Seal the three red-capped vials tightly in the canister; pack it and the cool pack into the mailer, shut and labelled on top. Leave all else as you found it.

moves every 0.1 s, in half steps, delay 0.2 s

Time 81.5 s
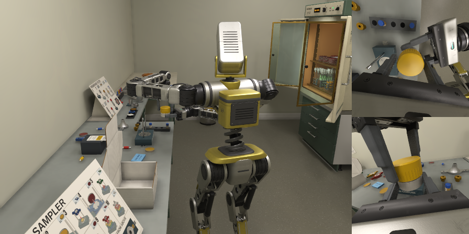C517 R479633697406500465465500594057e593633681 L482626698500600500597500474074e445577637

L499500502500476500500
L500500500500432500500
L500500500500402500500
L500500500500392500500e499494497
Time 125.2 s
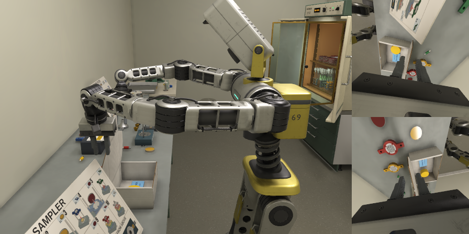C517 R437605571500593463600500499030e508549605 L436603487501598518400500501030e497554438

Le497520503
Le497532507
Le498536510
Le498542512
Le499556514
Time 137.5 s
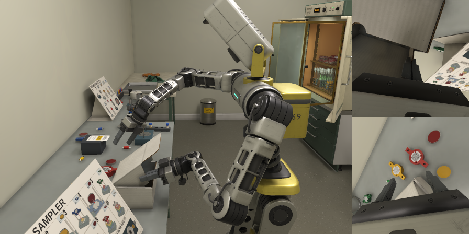C517 R437626558446584500549531581080e511559611 L465636503405531497506508400002e538623435

R485534400525450484500
R486540413520456486500
R490548443514470492500
R493552474505484498500 L500500500502500501520
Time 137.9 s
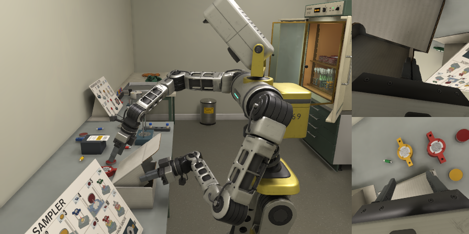C517 R434632535456590501516507599080e500559589 L465636503405531497506508400002e538623435

R494554493
R494550500 L504498501
R498532499 L525492501
L546484498497504501508
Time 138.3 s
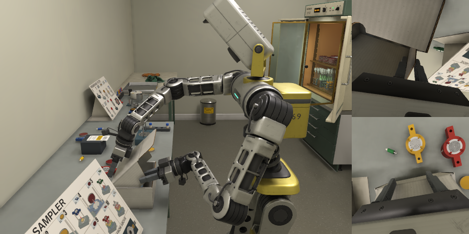C517 R432643527460592500501500600080e498567579 L465636503405531497506509401022e538623435

L550480487486516497500e508490456
L539476472474532494500e496468421
L525476463467546496500e492442394
L517478457462556498500e490418381
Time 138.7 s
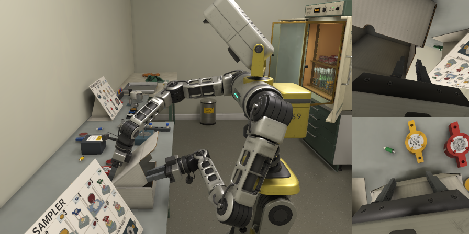C517 R432646527460592500501500600080e498569578 L473633502405532501501505400030e540623431

L509474461461560502500
L507470471462560505500
L505464482464560510500
L503462493467560513500
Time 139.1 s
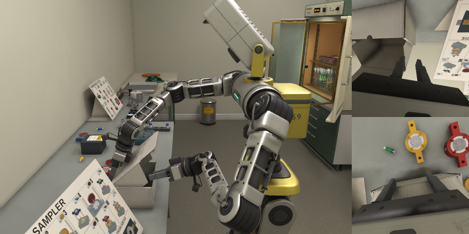C517 R432646527460592500501500600080e498569578 L477628493411537528463478410030e539607407

L501458503468560516500
L501456509471562519500
L499454513474564524500
L499454513477560526500
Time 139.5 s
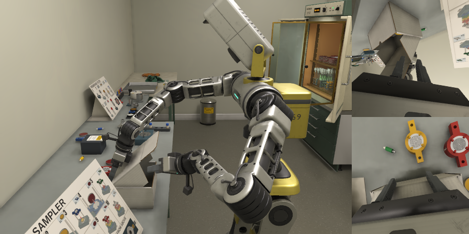C517 R432646527460591500501500600080e498569578 L478620491427540555432454443030e539586393

L500460511484550524500
L500468506490538520500
L500472506493532519500
L500476506494528517500
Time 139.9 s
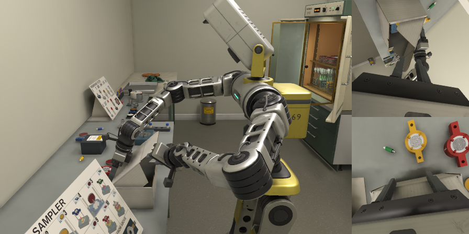C517 R432646527460591500501500600080e498569578 L478611494448540575426435483030e537570389

L499486504496518509500
hold
hold
L500502504498498499500
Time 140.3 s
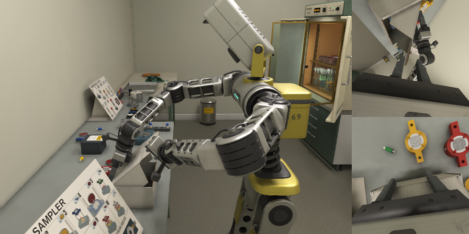C517 R432647527460591500501501600080e498569578 L478606495459538583432426500030e533558390

L499504530493492502500
L497506557487486501500
L497508569485482501500
L496506571484482502500
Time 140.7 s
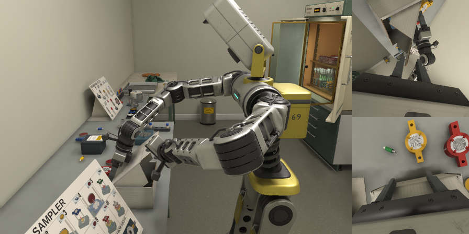C517 R432646527460591500501500600080e498569578 L478606497457540581432426501030e531560391

L496506571484482502500
L495506569484482502500
L495508569484482502500e429514590
L496508565487484501500e438508594
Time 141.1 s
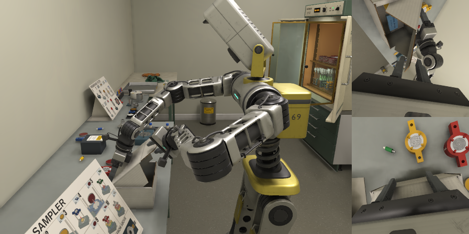C517 R432647527460592500501500600080e498569578 L477608512447549570433426501030e516569404

L499504540491490501500
hold
hold
hold
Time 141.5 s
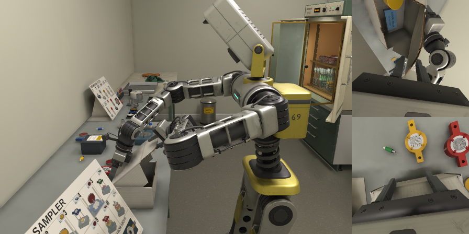C517 R432647527460591500501501600080e498569578 L476609525440554559434425501030e504572421

hold
L500500500500500500470
hold
hold
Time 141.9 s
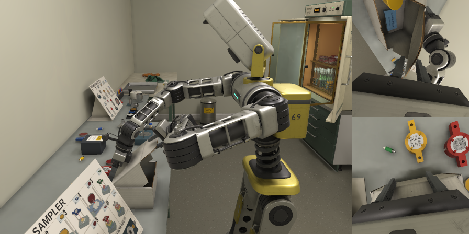C517 R432647527460591500501501600080e498569578 L476609525439554558434425501030e504571422

hold
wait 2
L504510500500500517500
L511518500502500535500
L513524501501500541500
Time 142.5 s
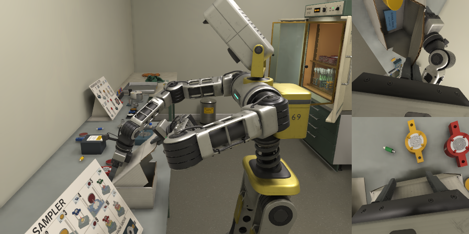C517 R432647527460591500501501600080e498569578 L476609525439554558434425500002e504571422

L511522500501500541500
L508522501500500543500
L506522500500500543500e518548509
L504522501500500543500
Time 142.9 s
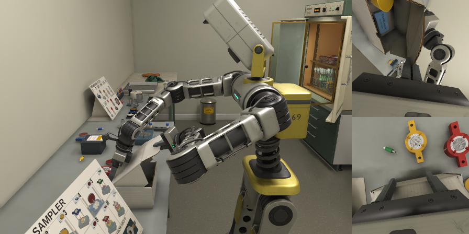C517 R432647527459591500501501600080e498569578 L479613525427535558456410500002e507583422

L502520501500500543500
L500520500500500543500
L500520500500500543500
L498522499501500541500e507528520
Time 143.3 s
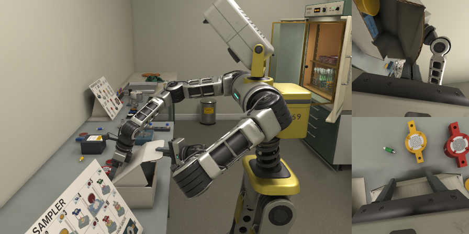C517 R432646527459591500501501600080e498569578 L480618525420511559486401500002e511593424

L497522501501500541500
L496520500499500540500
L494520500499500540500
L494520500501500541500
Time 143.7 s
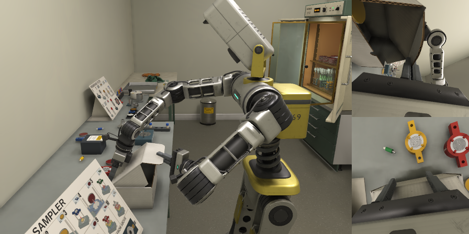C517 R432647527459591500501501600080e498569578 L481622525421485559518402499002e513600428

L494520500502498535528
L494518500500498506500
R500500500 L494518500500500478500e500494496
L494518500499500463500e497488486
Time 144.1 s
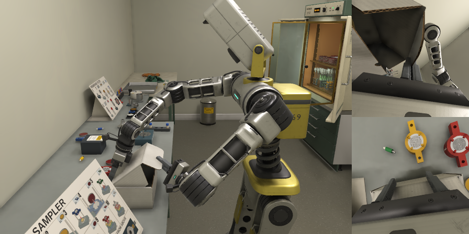C517 R432647527459591500501501600080e498569578 L480626525428462558546411499014e515605434

L494520500498498461520e498490482
L494520500498498456500e500490478
L494518500500500451500e498484478
L494520500499500446500e495480479
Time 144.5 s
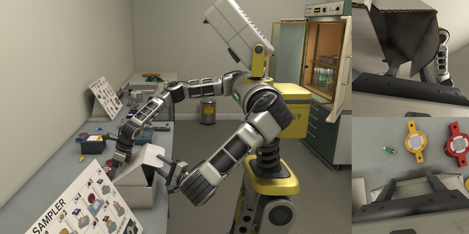C517 R432646527459591500501501600080e498569578 L479630525422478558527404500051e515604432

L496522499499500448509e492478482
L494520500499500459500
R501502498502500501500 L489516500499500470500
R501502498501500503500 L487516499499500474500
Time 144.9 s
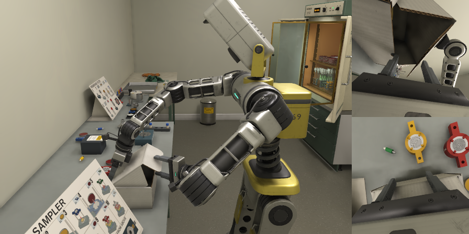C517 R432646527459591500501501600080e498569578 L478633525419507559491400500060e514600427

L487516499499498476500
R500502500500500506500 L490516498500498478500
R500502500500500511500 L492516499498500482500
R500500500499500513500 L492514499499500485500
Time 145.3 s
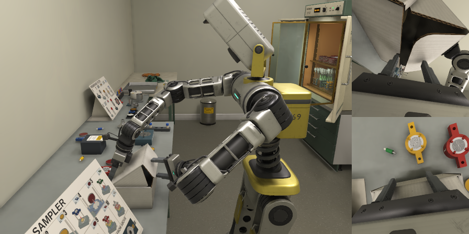C517 R432646527458591500501500600080e498569578 L477636525422523559471404500060e513598426

R500500500499500513500 L494516500499498487500
R500500500501500515500 L496518499499498491500
R500500500501500515500 L498518499
R500500500500500517500 L501520498
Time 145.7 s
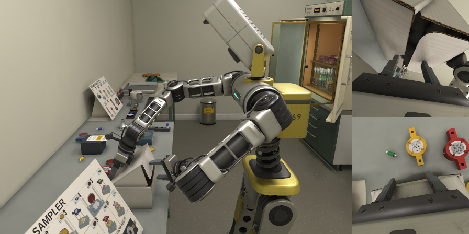C517 R431646527450586500501500600080e498569580 L477639525425532559461408500060e512596426

R502500501500500517500 L501520498
R502500501501498515500 L501518498
R500502500501498513500 L500516500e498502506
R500502500499500513500 L500516500
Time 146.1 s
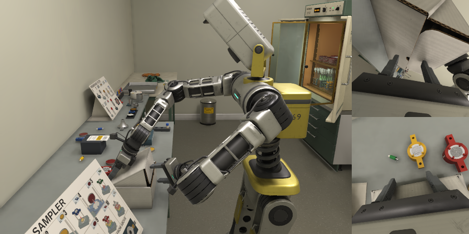C517 R431645527440580501502500600080e498569582 L477643525426533559459409500060e513598426

R502502501499500513500 L500514500
R503502499500500511500 L500514500
R501502498500500511500 L500514500
R501502498500500511500 L500514500
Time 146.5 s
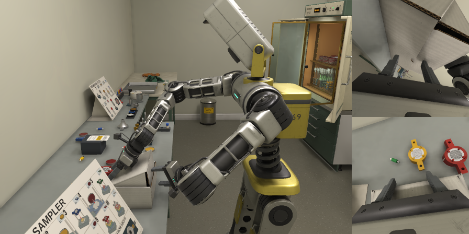C517 R431645527433574500501501600080e499571583 L478647525426533558459409500060e514600427

R501502498501500509500 L500512500
R502502501500500506500
hold
hold
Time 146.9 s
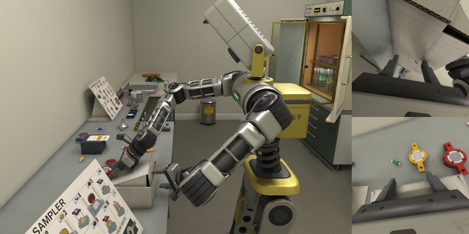C517 R431645527428569501501500600080e499572583 L479649525426533558459409500060e515601428

L518492488
R500504500 L537484476
R496502500501500509500 L545482468
R494500500500500517500 L540482464
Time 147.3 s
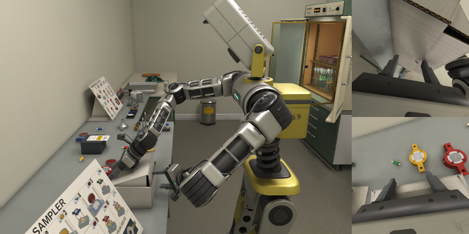C517 R431644527427568500501501600080e499572583 L480649524426533558459409500060e515601426

R494500500501500520500 L529488458e515484461
R496500500500500522500 L521492450
R497500501500500522500 L515494446
R497500501500500522500 L513498445
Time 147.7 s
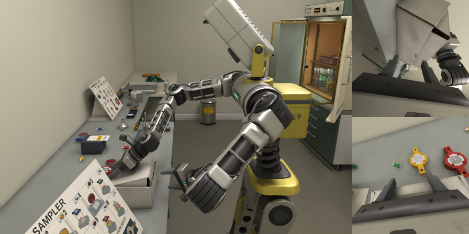C517 R430644527422562501501500600080e500574583 L489645516426533558459409500060e519600418

R497498501500500522500 L511500444
R499500502500500522500 L508500447e523474457
R500498500500500522500e502514494 L502500467e512480475
R500500500501500520500
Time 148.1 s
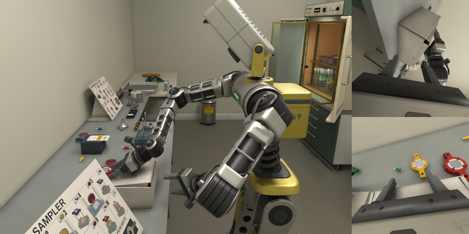C517 R430644527413550501501500600080e501578583 L492645504426533558459409500060e525595408

R500500500499498513500
hold
hold
hold
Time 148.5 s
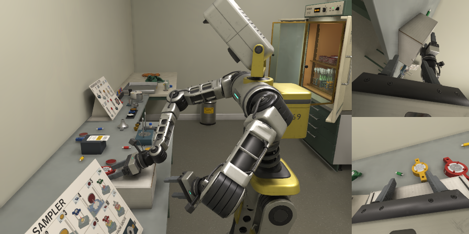C517 R430643527408539501501500600080e501580582 L492644500426533558459409500060e527593404

R493480502 L479454492
R487454501 L459406484
R489428500 L452386481e495418464
R500418500 L453386482
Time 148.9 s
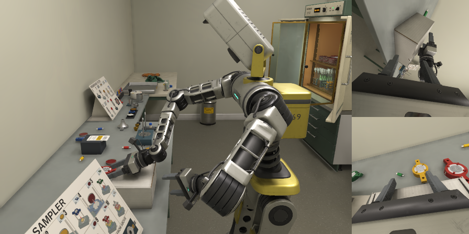C517 R429640527408539500500501600080e501580583 L489638499426533558459409500060e527590403

R506408500 L451386483
R508404501 L451388483
R506398500e498434516 L452388481e512420481
R503402499 L455396483e510422485
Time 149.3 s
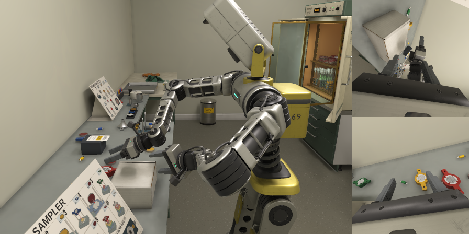C517 R430622527408538500500501600080e500569587 L479613495426533558459409500060e527573396

R500438500 L474434490e508452490
R500480500 L491478496e503486497
hold
L498502499
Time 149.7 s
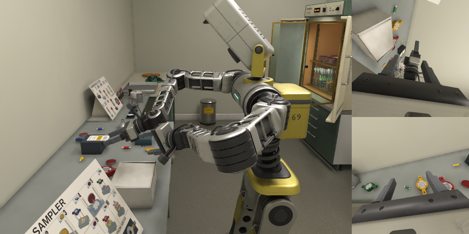C517 R430606527408539500500501600080e500558591 L472596492426533558459409500060e529559392

R500500500 L500500500500500500500
B509500500
B524500501
B535500502
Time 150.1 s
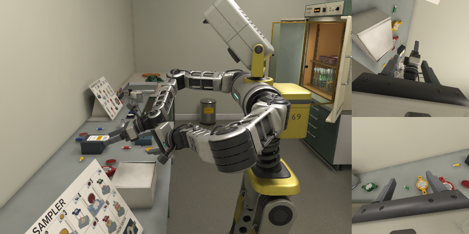C517 R430606527408538500500501600080e500557591 L472596492426533558459409500060e529558392

B536500502
B527500501
hold
hold
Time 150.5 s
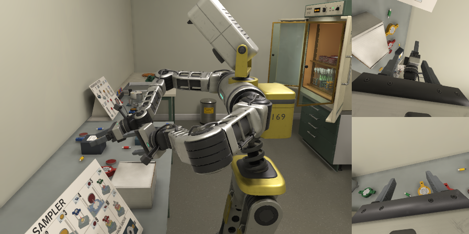C517 R416606527408539500500501600080e488557591 L457596492426533558459409500060e518558392

hold
hold
hold
hold
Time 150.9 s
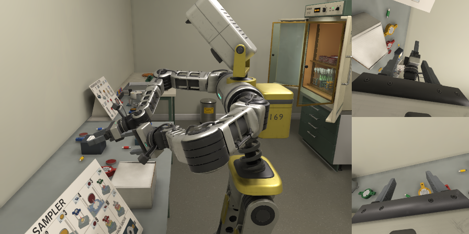C517 R415606526408538500500501600080e485557591 L457596492426533558459409500060e515558392

hold
R500502500 L500502500
R500512500e500512500 L500512500e500512500
R500528500e500528500 L500528500e500528500
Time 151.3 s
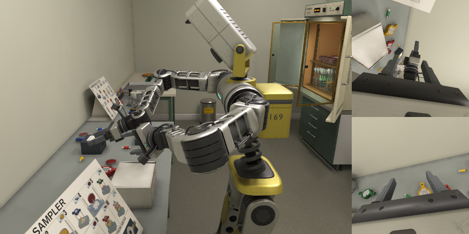C517 R415606527408538500500501600080e485557591 L457596492426533558459409500060e515558392

R500542500e500542500 L500542500e500542500
R500552500e501548498 L500552500e500550500
R500552500e499550497 L500552500e500550500
R500546500e500546500 L500546500e500544500
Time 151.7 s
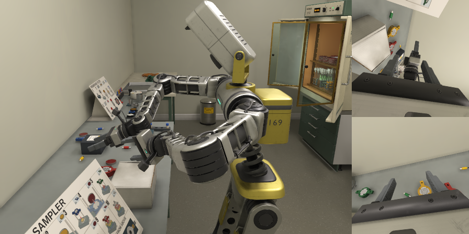C517 R415613527408538500500501600080e485563591 L457603492426533558459409500060e515564392

R500536500e500536500 L500534500e499536502
R500536500e500534500 L500536500e500536500
R500536500e500538500 L500538500e500538500
R500528500e501534503 L500528500e500532500
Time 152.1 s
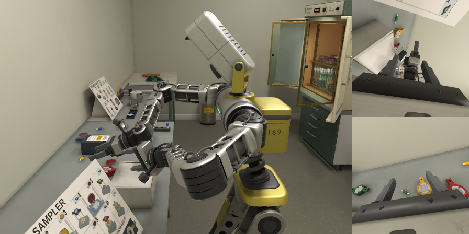C517 R415622527408538500500501600080e485572590 L457612492426533558459409500060e515574392

R500512500
R500502500 L500502500
hold
hold
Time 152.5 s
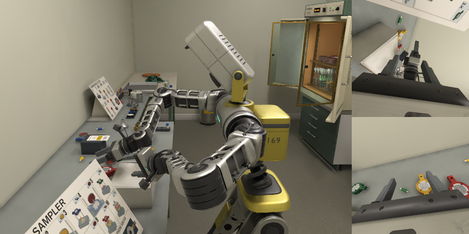C517 R415627527408538500500501600080e485579591 L457617492426533558459409500060e515580392

hold
R555500508499500474500
R609498517499500446500
R634492520501500436500
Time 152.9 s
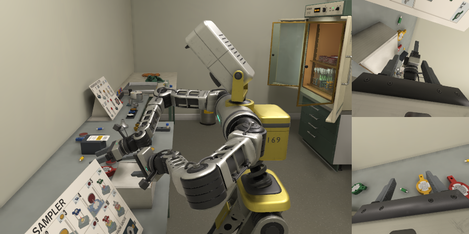C517 R416628527409540500500501600080e485579591 L457617492426533558459409500060e515580392

R634494520501500436500
R636494520501500436500
R638492521500500434500e524466531
R640490522500502434500e523472528
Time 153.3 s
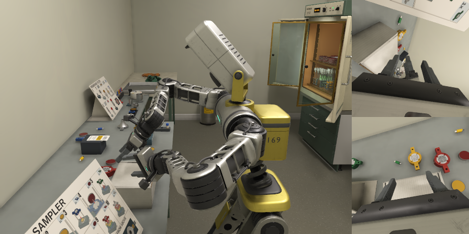C517 R444626531436576500500501600080e489570600 L457617492426533558459409500060e515580392

R633490528499506435475e523486530
R599496555497522441500e531504548
R553506585495540451500e543516562
R491516595495552474500e547518561
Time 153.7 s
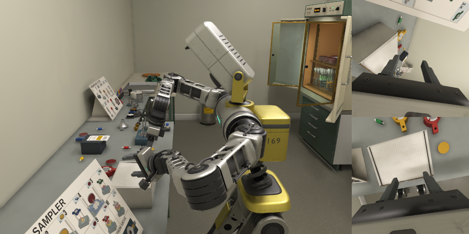C517 R472624537477597500504501600055e494564607 L457617492426533558459409500060e515580392

R440522595497556497500
R415524592499556508500
R411524590499558514500
R411524590497562518500
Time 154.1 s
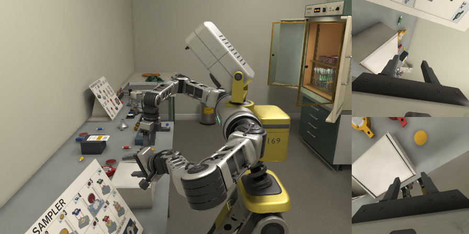C517 R467627556491600502541502591055e503568619 L457617492426533558459409500060e515580392

R411522590495566519500
R413522591492570521500
R416522590490570520500e511514511
R420520585488570521500e508512507
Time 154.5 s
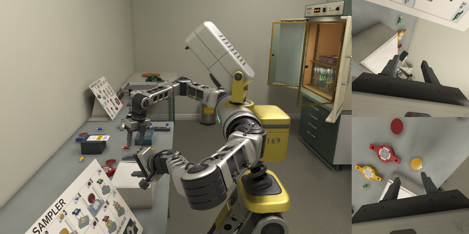C517 R448632576481598505577512562055e508573624 L457617492426533558459409500060e515580392

R427518579484570524500e503510503
R435518574484570524500
R438514571482570525500
R442514566479568526500
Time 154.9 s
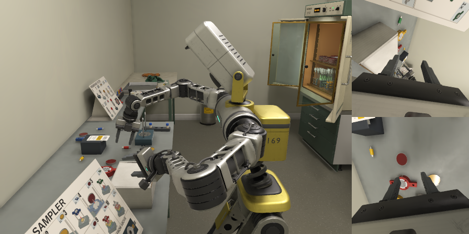C517 R432637594470595508595529513055e510576626 L457617492426533558459409500060e515580392

R448512563477566526500
R453512561475566525500
R456510558473564526500
R459510555470562527500
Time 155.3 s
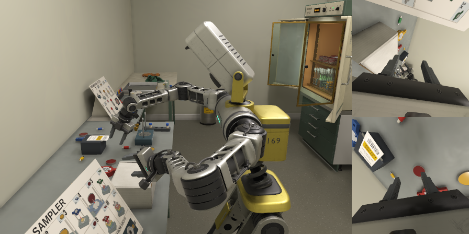C517 R420640608458590512581543461055e510579626 L457617492426533558459409500060e515580392

R461508551468562526500e501510498
R463510550468562526500e495510496
R466508549466560527500e497514497
R470508550463560529500
